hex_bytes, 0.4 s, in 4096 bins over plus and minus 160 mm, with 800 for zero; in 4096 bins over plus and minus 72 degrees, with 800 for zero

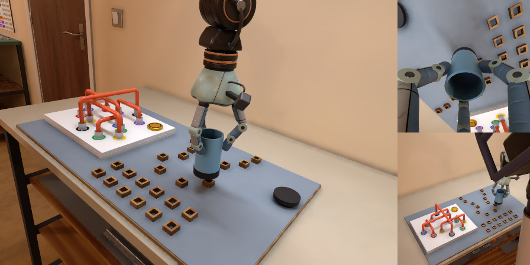R 47 237 493, 1 100 0, -99 1 11, 47, tips 0 -30 146, 28 16 146, -28 17 146. Base. Camera 362, 4 40 91, 100 -9 0

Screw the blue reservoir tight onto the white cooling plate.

437A987257FE7FD66CC48800800800800800800800800800800800800
